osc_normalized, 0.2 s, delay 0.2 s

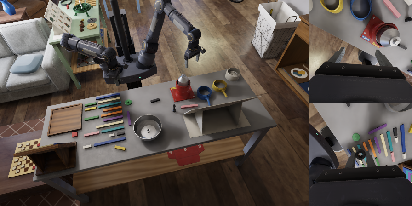R 433 -83 267, 0 1 -100, 94 -34 0, 30. L 355 455 233, 0 0 -100, 42 -91 0, 95. Base. Camera 1369 48 1151, -62 6 -78, 20 98 -8

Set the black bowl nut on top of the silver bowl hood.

[0.002, 0.002, -0.004, 0.000, 0.000, 0.000, 0.97, 0.000, 0.002, -0.001, 0.000, 0.000, 0.000, -0.73, 0.000, 0.358, 0.002]
